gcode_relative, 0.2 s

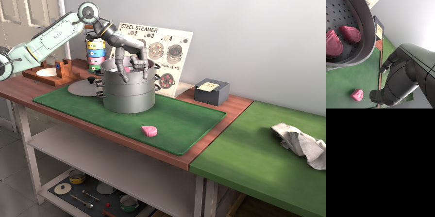R 427 -503 188, -28 -36 -89, 79 -61 0, 33, tips 20 20 149, 19 92 150, 8 53 90, -14 49 79. Camera -498 -1016 558, 83 36 -43, 40 -92 1

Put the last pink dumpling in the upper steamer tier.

G91 G1 X-17.6 Y-22.0 Z-26.7 A-1.7 B1.4 C7.9 S32.9
